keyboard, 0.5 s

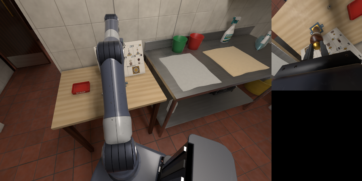R -138 455 725, -1 100 0, -100 -1 1, 25. Camera 745, 0 75 66, 100 0 0

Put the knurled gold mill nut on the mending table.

> d12 r11 s2 e11 l1 x25
